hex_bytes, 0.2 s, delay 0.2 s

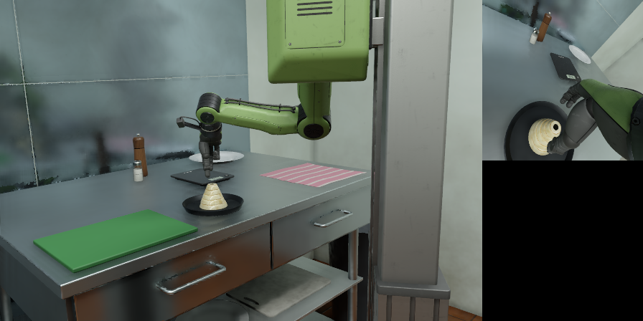R -112 287 1301, 0 100 0, -6 0 100, 76, tips 15 2 125, 24 93 126, 6 93 125, -10 40 66. Base. Camera 411, -1 20 98, 100 3 0

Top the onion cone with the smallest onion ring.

8F179F7657FF8026A72A3800800800800800800800800800800800800800800800
